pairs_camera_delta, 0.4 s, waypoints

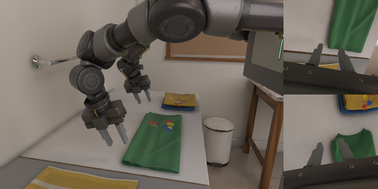R 12 25 993, 33 75 58, 94 -21 -27, 40. L -73 136 618, 32 84 44, 94 -22 -27, 40. Camera 384, 1 -96 -29

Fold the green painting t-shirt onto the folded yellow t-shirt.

R: position x=+4 y=-2 z=-7 rotation rx=-1.5 ry=-8.2 rz=-1.3 grip=+20 | L: position x=+2 y=-5 z=+3 rotation rx=-2.4 ry=-7.9 rz=-1.9 grip=+20
